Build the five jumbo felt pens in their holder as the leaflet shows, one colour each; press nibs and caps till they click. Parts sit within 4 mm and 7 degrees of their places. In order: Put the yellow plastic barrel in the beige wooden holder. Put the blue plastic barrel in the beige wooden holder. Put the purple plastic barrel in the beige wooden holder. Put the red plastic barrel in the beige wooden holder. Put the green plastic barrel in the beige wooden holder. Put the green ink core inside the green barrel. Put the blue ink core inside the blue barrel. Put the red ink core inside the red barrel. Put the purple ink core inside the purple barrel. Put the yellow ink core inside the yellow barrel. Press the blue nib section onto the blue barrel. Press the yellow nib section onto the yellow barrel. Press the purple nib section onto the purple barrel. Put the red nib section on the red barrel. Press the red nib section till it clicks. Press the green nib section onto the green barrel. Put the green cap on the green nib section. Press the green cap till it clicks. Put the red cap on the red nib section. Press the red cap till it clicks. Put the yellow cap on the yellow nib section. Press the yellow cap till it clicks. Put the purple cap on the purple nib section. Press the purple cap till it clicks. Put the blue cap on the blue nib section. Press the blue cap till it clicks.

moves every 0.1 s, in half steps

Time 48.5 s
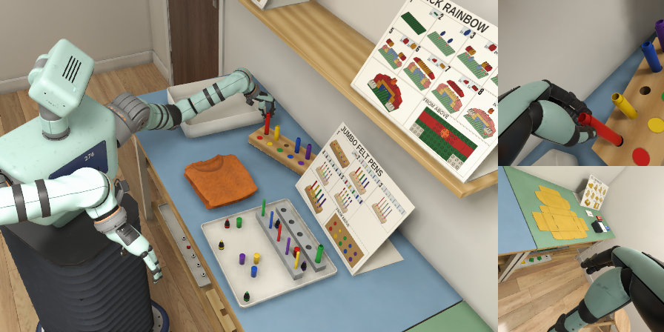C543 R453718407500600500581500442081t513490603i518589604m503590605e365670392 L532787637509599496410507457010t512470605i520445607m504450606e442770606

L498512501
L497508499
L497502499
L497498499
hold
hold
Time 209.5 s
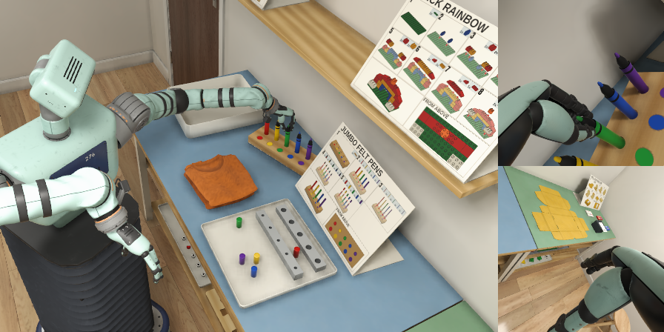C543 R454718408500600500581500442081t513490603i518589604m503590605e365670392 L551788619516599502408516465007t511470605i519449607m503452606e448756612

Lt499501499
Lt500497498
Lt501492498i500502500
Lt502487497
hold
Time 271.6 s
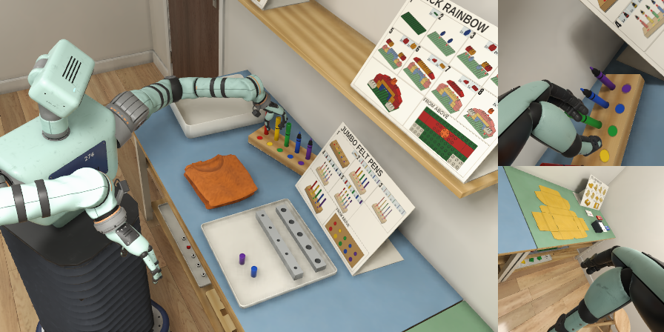C543 R453718407500600500581500442081t513490603i518589604m503590605e365670392 L537777603500600501404500473032t512483604i518438605m504438605e444748617

L478514414498520501500e501518493
L477516410498520501500
L476516403498518501500
L475516402498516501500
L475516402497514499500
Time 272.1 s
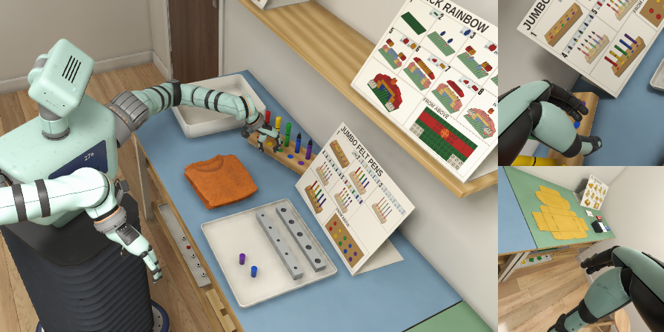C543 R453718407500600500581500442081t513490603i518589604m503590605e365670392 L531782577500600501401500489032t512483604i518438605m504438605e446750615

L475516402497514499500
L475516402498514501500
L475516402500514500500
L475516402500514500500e544518471
L475514402498514501500
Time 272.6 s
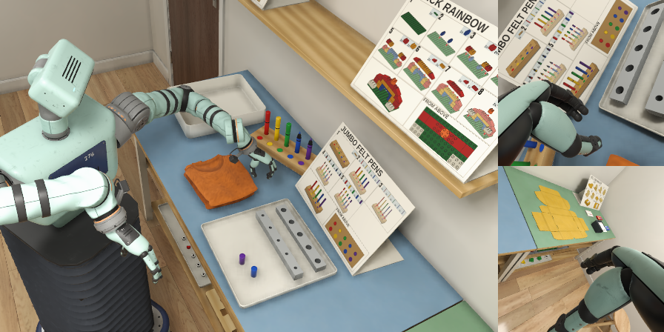C543 R453718407500600500581500442081t513490603i518589604m503590605e365670392 L525787553500600501400500501032t512483604i518438605m504438605e456753609

L475514402498514501500
L475514402498514501500
L475516402497516499500e541538443
L475516402497516499500e536546437
L475516402498514501500
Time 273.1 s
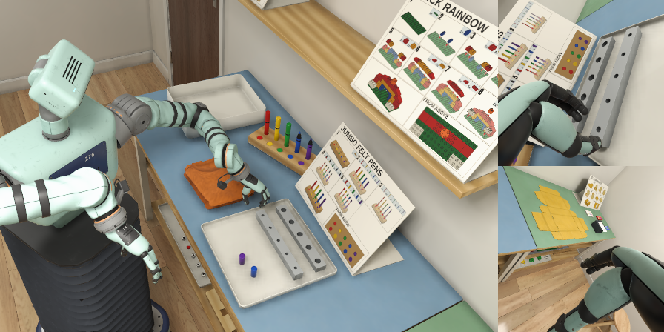C543 R453718407500600500581500442081t513490603i518589604m503590605e365670392 L518793523500600500401500516032t512483604i518438605m504438605e468762595

L476516403498514501500
L474514404498514501500
L475514406500514500500
L477514410499516498500
L480514422497514499500
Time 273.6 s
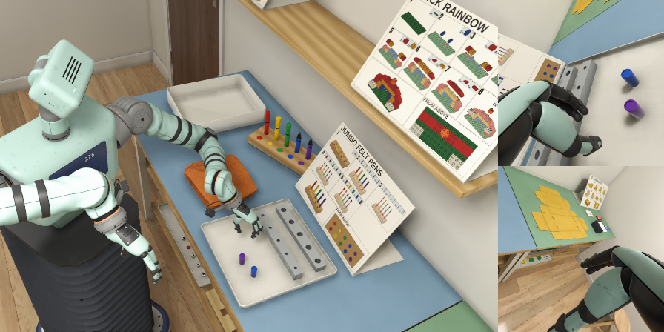C543 R453718407500600500581500442081t513490603i518589604m503590605e365670392 L513798499500600501404500527032t512483604i518438605m504438605e475772574

L482518439498510501500
L487522459
L492522477
L496512489
hold
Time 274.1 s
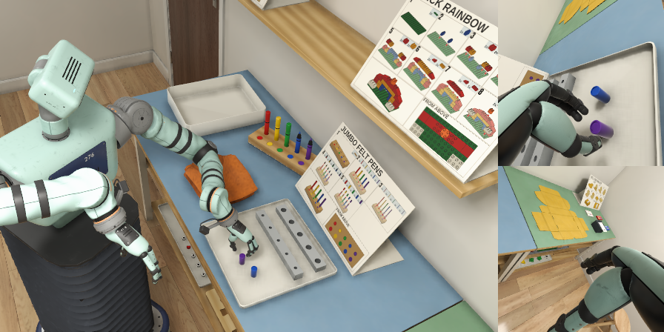C543 R453718407500600500581500442081t513490603i518589604m503590605e364670392 L509805485500600500406500533032t512483604i518438605m504438605e475776566

hold
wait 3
L499496503
hold
hold
hold
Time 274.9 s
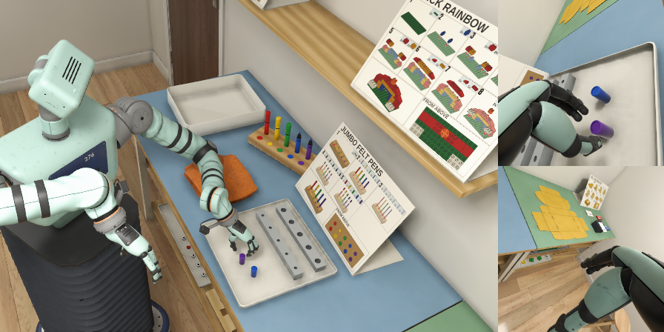C543 R453718407500600500581500442081t513490603i518589604m503590605e364670392 L510804486500600500406500533032t512483604i518438605m504438605e475776566

L500508500
L501520502
L500522500
L500520500
L498512501
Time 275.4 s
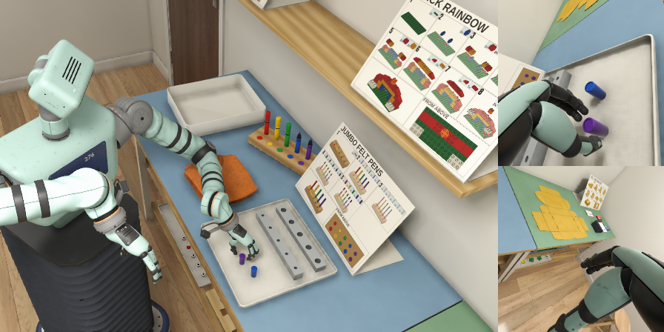C543 R453718407500600500581500442081t513490603i518589604m503590605e364670392 L510809486500600500406500533032t512483604i518438605m504438605e474777566

hold
hold
hold
Lt501495501i501503501m499503501
hold
Lt501494501m499503501
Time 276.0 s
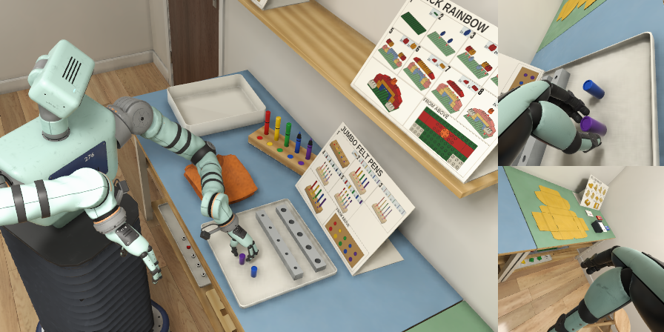C543 R453718407500600500581500442081t513490603i518589604m503590605e364670392 L510810486500600500406500533028t513480605i518440606m503440606e474777566

Lt501492500i500503501m500503501
Lt501492499i500503500m500503500
Li500503500m500504500
Li500504500m500504500
Lt500497500m500504500
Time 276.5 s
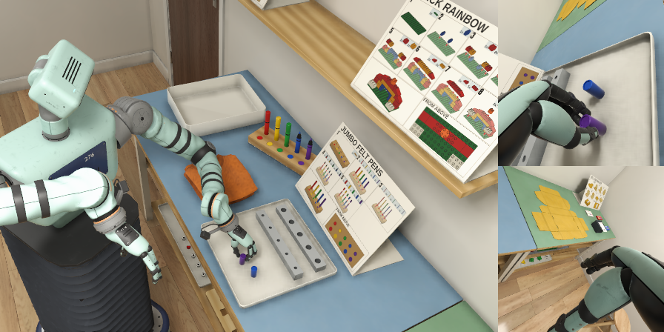C543 R453718407500600500581500442081t513490603i518589604m503590605e364670392 L510810486500600500406500533015t514472605i519444607m503446607e474777566

Lt500495499m500505499
Lt500493498i499505499m500505499
Lt499493498m501505498
Lm501505498
L498494501t499493498
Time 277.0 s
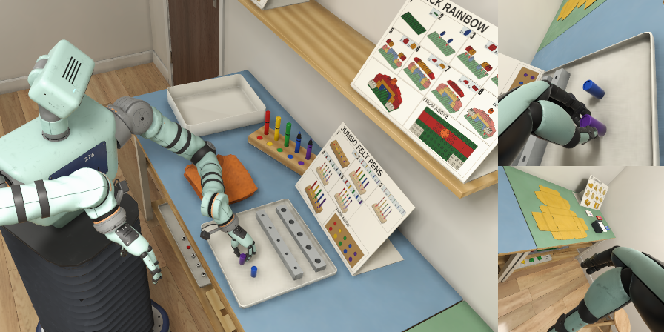C543 R453718407500600500581500442081t513490603i518589604m503590605e364670392 L510810486500600500406500533012t513471605i518444607m503449606e474777566

L498480501
L498466501
L498458501
L498460501
L498474501
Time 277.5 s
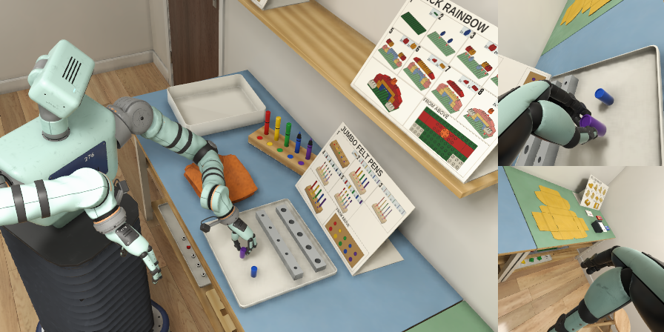C543 R453718407500600500581500442081t513490603i518589604m503590605e364670392 L510802486500600500406500533012t513471605i518444607m503449606e476776566

hold
hold
hold
L502490508
L510484522499498498500
L520482544499492498500
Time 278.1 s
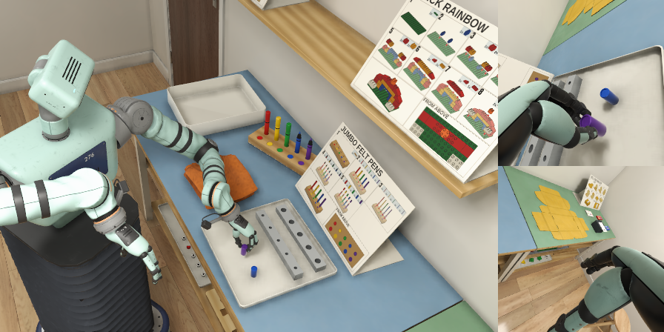C543 R453718407500600500581500442081t513490603i518589604m503590605e364670392 L511800488500600500405500533012t513471605i518444607m503449606e476775567

L530478563499490498500e500472550
L536476578499488498500e500464562
L541474587499488498500e493464566
L542474589499488498500e489464563
L543474586501486497500
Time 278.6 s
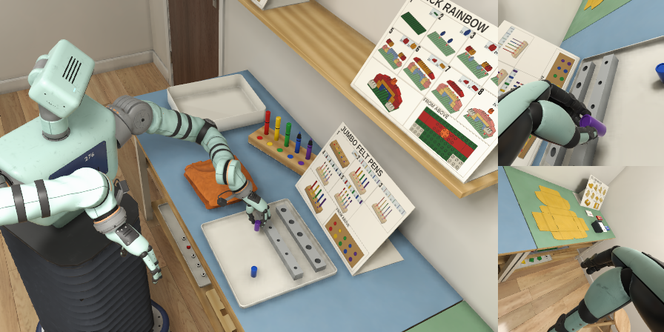C543 R453718407500600500581500442081t513490603i518589604m503590605e364670392 L522794509502600498402502522012t513471605i518444607m503449606e474766585

L543474586501486497500
L541472587499486498500
L541472587499486498500
L541474587500486496500
L541474587500486496500
